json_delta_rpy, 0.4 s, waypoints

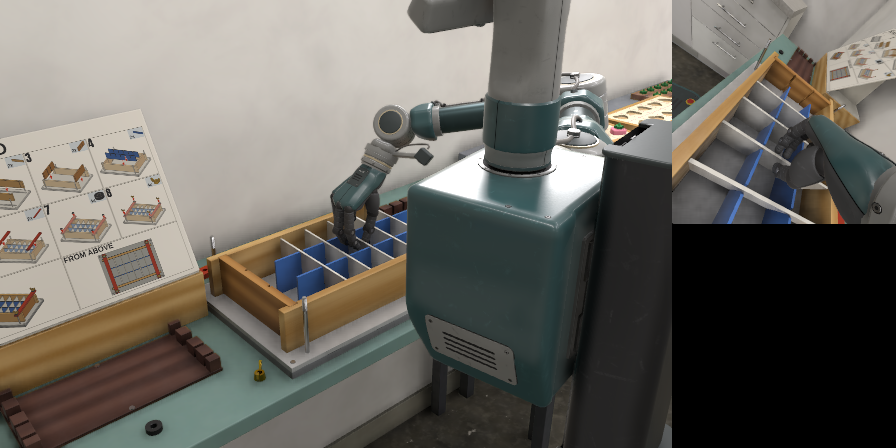R 484 -265 70, -1 -3 -100, 23 97 -3, 12, tips 15 33 125, 23 60 126, 6 60 125, -10 40 66, -22 39 60. Base. Camera -253 630 660, 60 -67 -43, -76 -65 -3

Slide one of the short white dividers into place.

{"arm": {"position": {"x": -0.4, "y": 0.2, "z": -12.0}, "rotation": {"roll": 0.2, "pitch": 0.0, "yaw": 0.2}, "thumb": {"thumb_x": -0.1, "thumb_y": 0.5, "thumb_z": -0.5}, "index": {"index_x": -0.1, "index_y": 0.4, "index_z": 0.0}, "middle": {"middle_x": 0.0, "middle_y": -0.6, "middle_z": 0.0}, "ring": {"ring_x": 0.0, "ring_y": 0.0, "ring_z": 0.7}, "little": {"little_x": 0.5, "little_y": 0.0, "little_z": 0.7}}, "base": {"forward": 0.0, "left": 0.1, "turn_left": 0.0}}
